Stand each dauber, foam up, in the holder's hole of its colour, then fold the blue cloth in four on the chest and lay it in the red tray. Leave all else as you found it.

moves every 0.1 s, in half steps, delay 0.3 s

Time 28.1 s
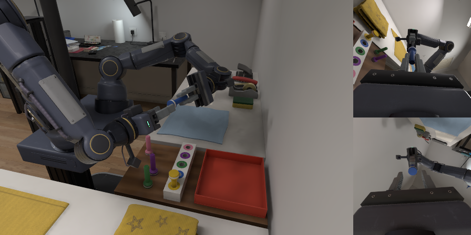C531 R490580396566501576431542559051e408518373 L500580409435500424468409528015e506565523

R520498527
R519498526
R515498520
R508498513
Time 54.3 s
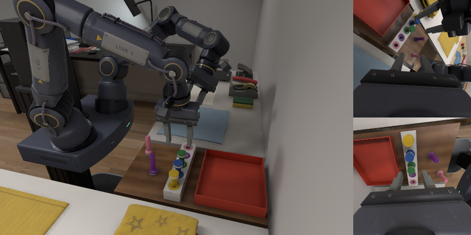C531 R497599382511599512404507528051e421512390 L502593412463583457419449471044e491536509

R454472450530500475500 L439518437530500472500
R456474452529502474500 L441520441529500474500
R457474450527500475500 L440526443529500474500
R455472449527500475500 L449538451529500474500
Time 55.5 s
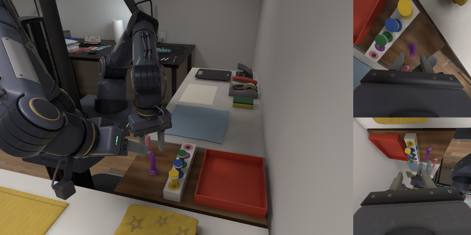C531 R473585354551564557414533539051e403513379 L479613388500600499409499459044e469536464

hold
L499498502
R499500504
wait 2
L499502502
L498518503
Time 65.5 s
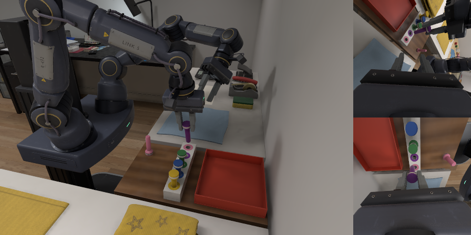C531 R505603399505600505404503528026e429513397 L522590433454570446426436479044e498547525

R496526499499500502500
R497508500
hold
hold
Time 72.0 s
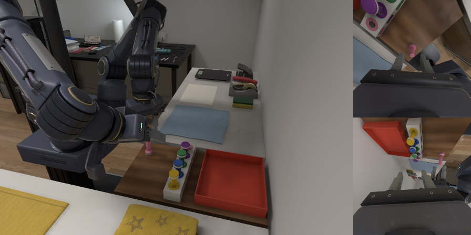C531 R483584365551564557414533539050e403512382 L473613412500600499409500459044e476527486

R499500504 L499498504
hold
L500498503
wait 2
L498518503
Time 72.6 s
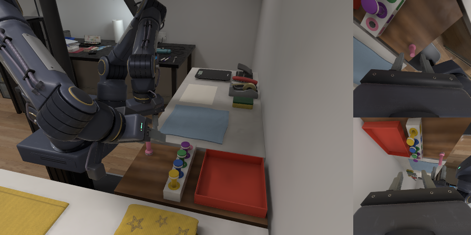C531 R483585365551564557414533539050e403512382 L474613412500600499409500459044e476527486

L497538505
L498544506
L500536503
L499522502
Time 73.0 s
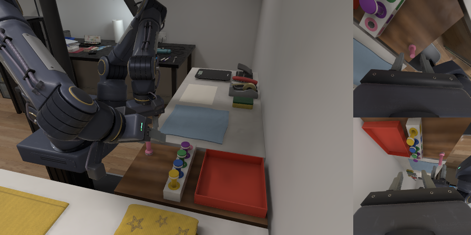C531 R483585365551564557414533539050e403512382 L473617412500600499409500459044e477528485

hold
R498498503
L499498502500500500460
L499498502500500500460
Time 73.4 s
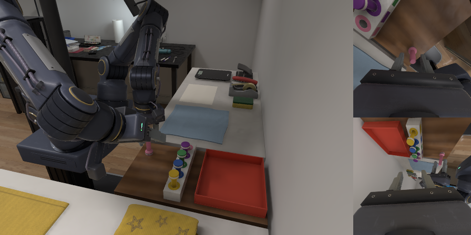C531 R483585365551564557414533539050e403512382 L473622413500600499409500459044e478530484

L499498502500500500460
hold
L498498503500500500470
hold
L500494503
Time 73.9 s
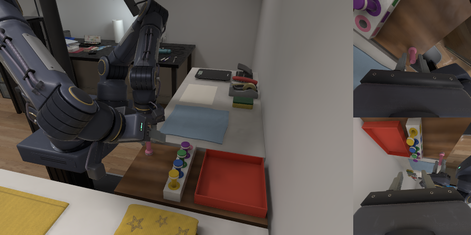C531 R483585365551564557414533539050e403512382 L473622413500600499409500459016e477530484

L500472503
L499446502497500500500
L496434499490500507500
L495442497482500514500
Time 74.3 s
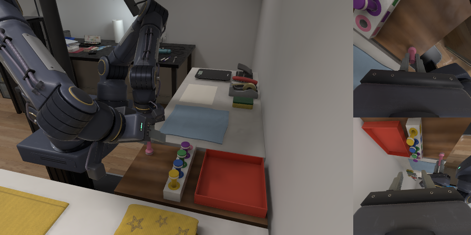C531 R483585365551564557414533539050e403512382 L473619413500600499409500459015e477529484

L495450497475500521500e524500556
L495452497470500525500
L498456496469500527500
L499456494470500525500
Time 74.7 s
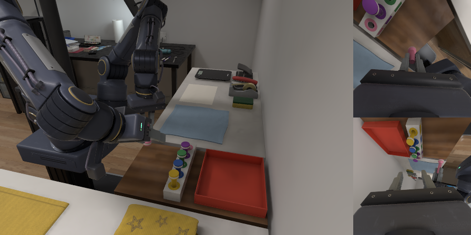C531 R483585365551564557414533539050e403512382 L473607412488598485410483460015e478526494

L506456495471500526500
L512458496470500528500
L520462497469500527500
L522466496470500525500
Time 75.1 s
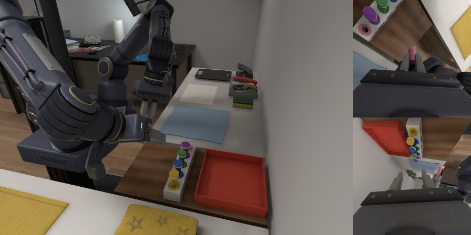C531 R483585365551564557414533539050e403512382 L473597410470589465416458466015e484528506

L527470497470500525500
R500498507503500500500 L531474498469500527500
R505496528513500489500 L534476500469500527500
R511492550522500479500 L534478500469500527500
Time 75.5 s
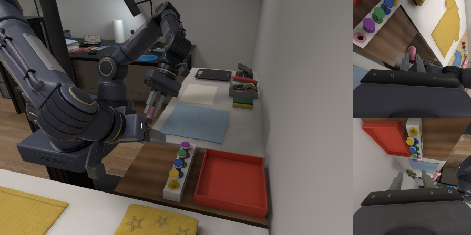C531 R483585365551564557414533539050e403512382 L478592409457574449424440476015e491536516

R512490560527500475500 L534480500469500527500
R513488561529500474500 L534482500470500525500e540584523
R514488564530500475500 L536482501470500525500
R512490563530500475500 L536480501469500527500
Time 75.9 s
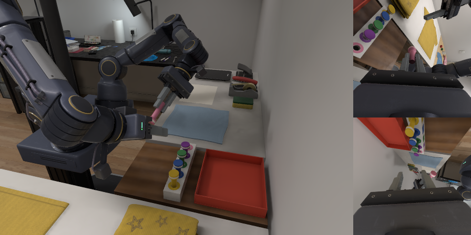C531 R485584374558550565418537544050e403513381 L485587409444551435438422492015e500550523

R512488560530500475500 L536478501469500527500
R510488559529500474500 L536478501470500525500
R509490556527498475500 L536480501470500525500
R508492550525500479500 L535482503473500525500
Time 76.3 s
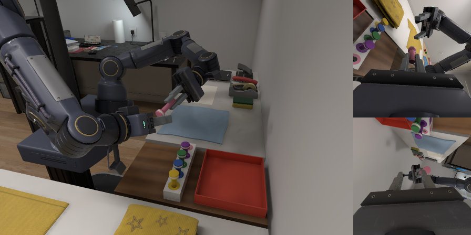C531 R488582387565523573426541553050e406514379 L494583409437524426454412511015e506568527

R505494531515500486500 L522486503481500516500
R499496512506500495500
L497498500
L497500500
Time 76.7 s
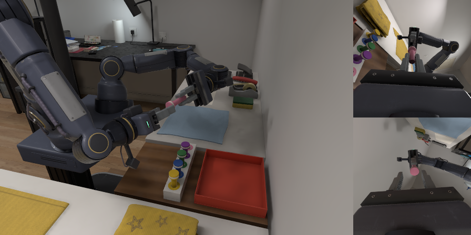C531 R490580396566501575432542560050e411517376 L501580409435500424468409527015e509581526

hold
hold
R506496512
R515494523
R521494529
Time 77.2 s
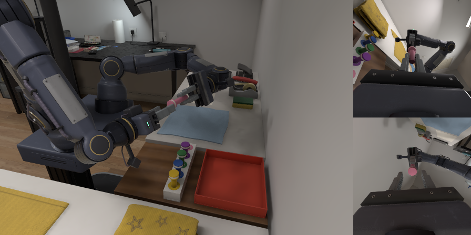C531 R490580396566500575432542560050e411517375 L501579409435499424468409528015e509582526

R524496529
R520498527
R515498523
R506498512
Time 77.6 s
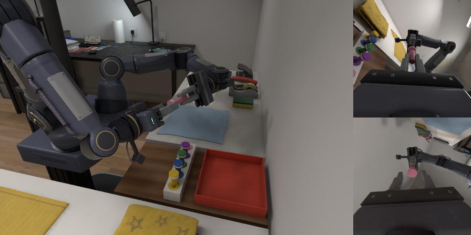C531 R494579401566500575432542560050e413517376 L501579409435499424468409528015e509582526

hold
hold
R499498502500500500460
R499498502500500500460
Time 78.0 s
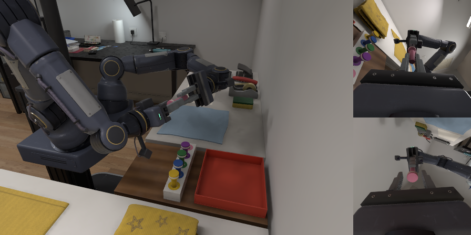C531 R497579404566500575432542560050e414517376 L501579409435499424468409528015e509581526

R499498502498500499460
hold
R497500500500500500461
hold
L499498502500500500529
L499498502
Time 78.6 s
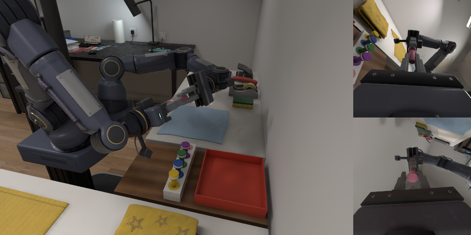C531 R497579404566500575432543560027e414517376 L501579409435499424468409528015e509581526

R499498502
hold
hold
hold
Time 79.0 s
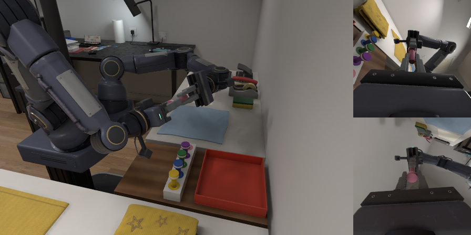C531 R497579404566500575432542560027e414517376 L501579409435500424468409527022e509581526

R496498499 L499498504
R486500488495500504500 L514498522
R477502477490500507500 L531500542
R483508478482500514500 L548504561
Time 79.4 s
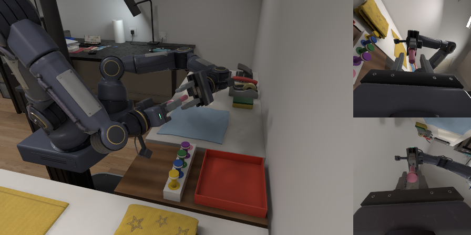C531 R497579404566500575432542560027e414517376 L501579409435499424468409527044e509581526

R495514489475498521500 L555510571501502498500
R509516504471498526500 L548514566508506486500
R518514513470500525500 L538518557514512473500
R520512517470502525500 L532520552519514467500
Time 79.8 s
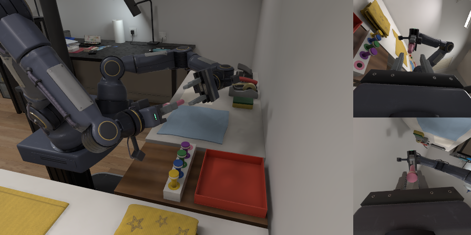C531 R494582400564519574426542553027e408514379 L511581422435501424468409527044e508582532

R519512518471502524500 L528524550519514467500
R519512518470500525500 L530524551517514466500
R519512518471500526500 L530524551517514466500
R517512517473500525500 L530524551519514467500
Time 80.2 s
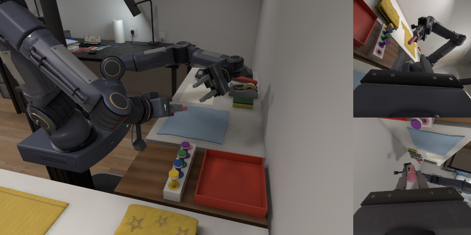C531 R498584403560542568420538546027e405512384 L518585432431522431452415520044e507574531

R517512517471500524500 L532524552520514465500e500480483
R518512516471500524500 L533524550519514467500e497478483
R518512516471500526500 L535524552519514467500e496476485
R517516514471500526500 L535522552517514466500
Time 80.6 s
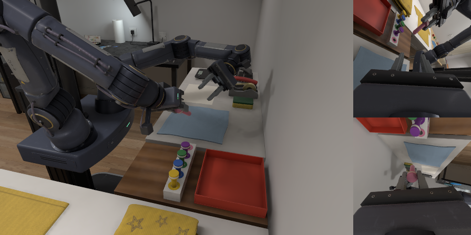C531 R503587407548568555413531538027e406511386 L526591444434550444432428516044e506568529

R515518513470500525500 L536522553517514466500
R512522511471500524500 L535524554519514467500
R510524510471500524500 L536522553519514467500
R505526506471502524500 L535522552519514467500
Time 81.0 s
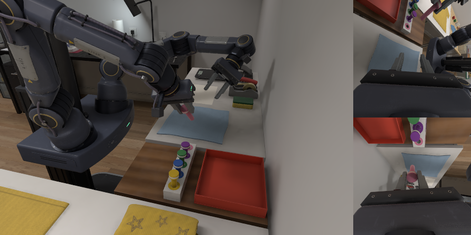C531 R507591410534586539408522532027e414510390 L534596455444571458418445515044e505563527

R504528505470500525500 L536520553520514465500
R500530500470500525500 L538520554518514464500
R498532496470500525500 L539520552517514466500
R495532494471500524500 L538520554519514467500
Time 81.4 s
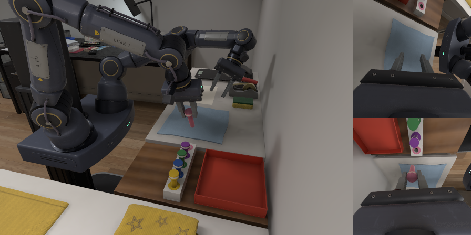C531 R509596411520595522405513529027e424511397 L541601464458586471410461517044e503557527

R493534495475500521500 L537518551519514467500
R494540498485500514500 L537516551517512466500e489486522
R496542499 L535516547516512467500
R497528498 L521508529511508481500
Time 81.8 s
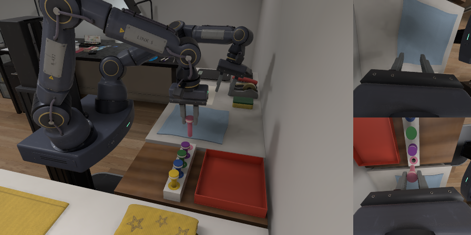C531 R508604410501600501404501527027e435514405 L550605477481597488404484524044e500552531

L506502509
L500498500501500498500
hold
hold
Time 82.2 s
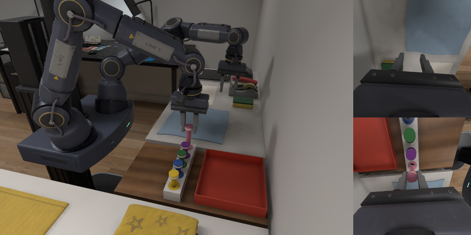C531 R508609410500600500404500527027e438515406 L555607482492600495404494528044e498551534

hold
L497498498
R497498498 L495498497
hold
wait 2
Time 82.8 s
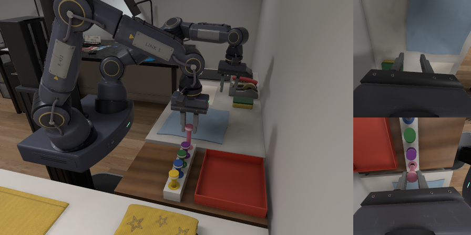C531 R508609410500600500404500527027e438515406 L555607482492600495404494528044e498550534

hold
R497504500
R497508500
R497510500
R498510499
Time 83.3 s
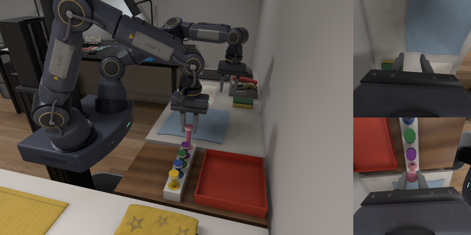C531 R508610409500600500404500527027e438515406 L554607482492600495404494528044e498550534

R498512499
R498512499
R497510500
R497510500
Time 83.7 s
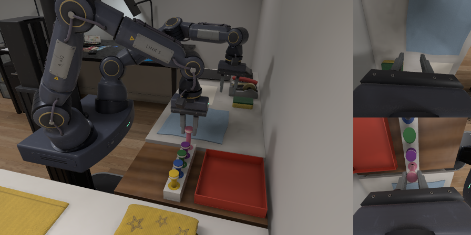C531 R508612409500600500404500527027e439516406 L554607482492600495404494528044e498550534

R498510499
R498510499
R498510499
R497510500
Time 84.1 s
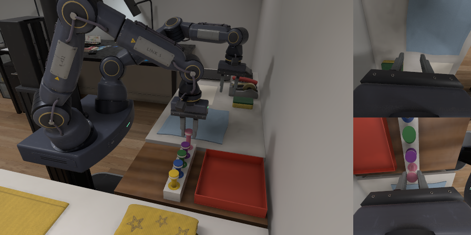C531 R508615409500600500404500527027e440517407 L554607482492600495404494528044e498550534

R497510500
R497510500
R498510499
R498510499
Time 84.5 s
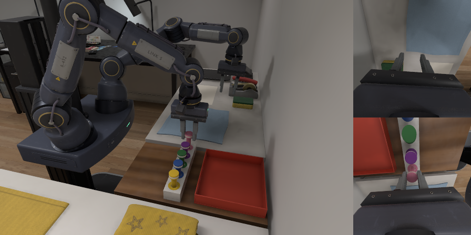C531 R508617409500600500404500527027e441517407 L554607482492600495404494528044e498550534

R498510499
R497512500
R497510500
R498498499
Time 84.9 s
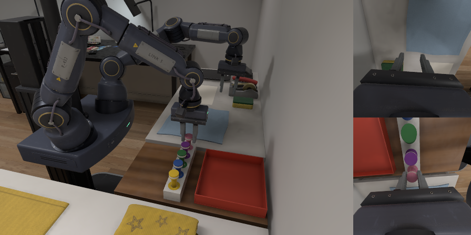C531 R508619409500600500404500527027e442518407 L554607482492600495404494528044e498550534

hold
hold
hold
hold
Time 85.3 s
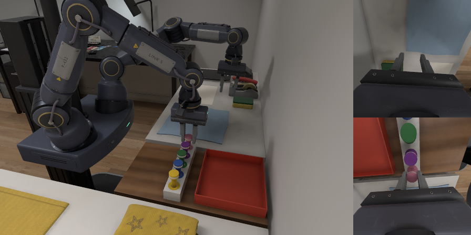C531 R508619409500600500404500527027e442518407 L555607482492600495404494528044e498551534

hold
R498498499498500499523
hold
hold
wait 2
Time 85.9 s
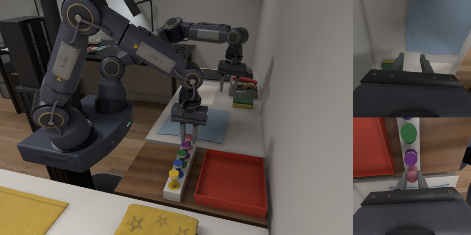C531 R508619409500600500404500527027e442518407 L554607482492600495404494528044e498550534

hold
hold
hold
R499486502 L497506500501500498482
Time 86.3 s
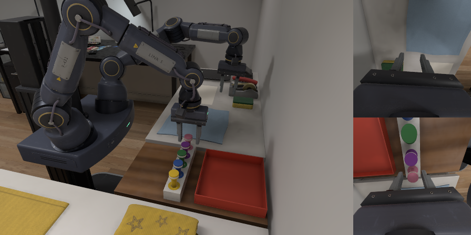C531 R508619409500600500404500527050e442518407 L554607482492600495404494528044e498550534

R499460502 L497518500
R504436505 L500530500502502497500
R512422511 L500540500502502494500
R534432524500502500500 L499544502502502494500
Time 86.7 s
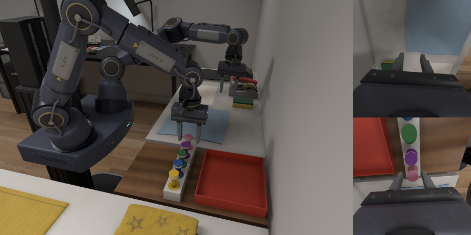C531 R508614410500600499404500527050e440517407 L554610482493600496404495528037e498551534

R560456543 L499546502503502495500
R577486554500502500476 L500546500503502495500
R581508558500502500500 L500544500502502494500
R574530555500502500500 L497536500501502496500
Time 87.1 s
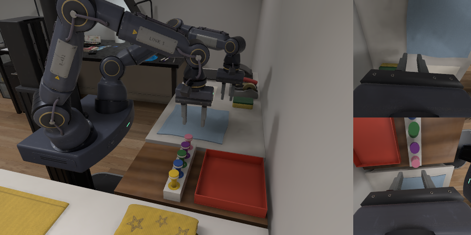C531 R518602416500600499404501528050e442517410 L555620482497600498404497530026e499553535

R567552550500502500500 L497532500
R552568537501502498500 L500528500e509520501
R537578524501502498500 L498524499e509520501
R524578515 L497518498
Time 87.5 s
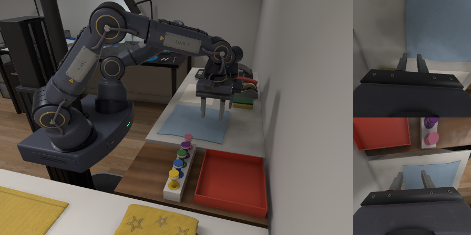C531 R533610427499600499405500530033e457529418 L555628482499600499405500530026e500555536

R511572508 L497506498501500498500
R505560503 L497500500
R500550500
R498534499
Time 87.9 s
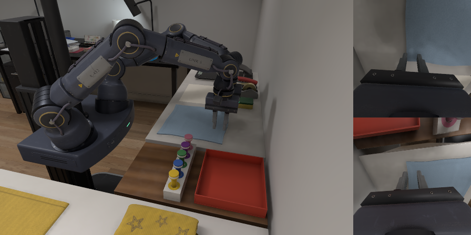C531 R538626430500600500405500531026e465538422 L555631482500600499405500530026e501557537

hold
hold
hold
hold
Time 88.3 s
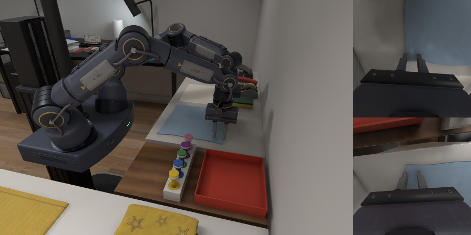C531 R538632430500600500405500531026e467541422 L555631482500600499405500530026e500557537

R497500500
R496502502 L494500501
R495504504 L492504504500498500500
R495506504 L492506504
R498506503 L496506502
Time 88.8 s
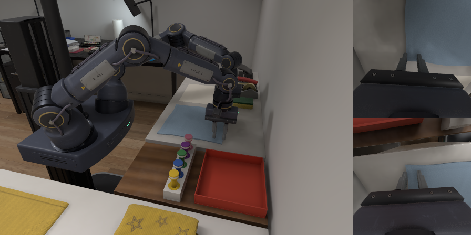C531 R538632431500600500405500531026e467541422 L555631482500600499405500530026e500557537

R498506499 L498506499
R498506499 L498506499
R498506499 L498506499
R498506499500500500490 L497506500500500500490
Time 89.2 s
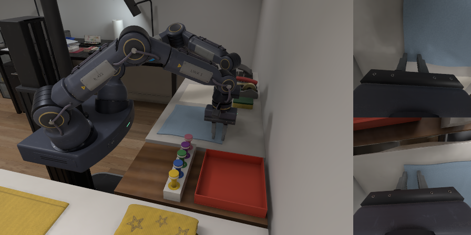C531 R538633431500600500405500531026e467541423 L554633483500600499404500530026e500557538

R496506499500500500490 L496504499500500500490
R493506500500500500490 L494504501500500500490
R490506500500500500494 L492506501
R490506500500500500492 L489504502500500500490
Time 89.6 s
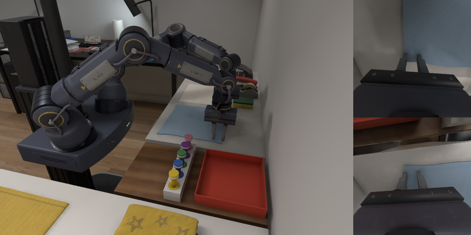C531 R538633431500600500405500531017e467541423 L554633483500600499404500530026e500558538

R490504500 L489504502502500501492
R490504500 L490504503502500501494
R490506500 L490504503
R489506502 L490504503
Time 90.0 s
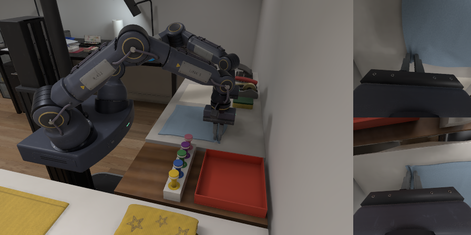C531 R537633432501600500405501531007e466540423 L553633483500600499404500529007e500557539

L492504501
hold
L496504499499500502490
hold
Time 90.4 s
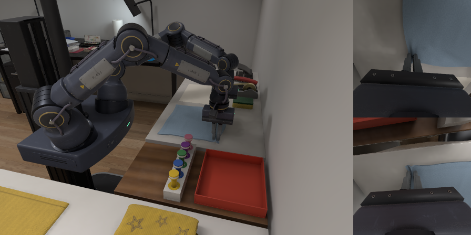C531 R536633432501600500405501531007e466539423 L552633484500600500404500529005e499556539

hold
R491484499 L494482501
R486460502498500499500 L489460502500502497500
R477440505499500494500 L477440505499502494500
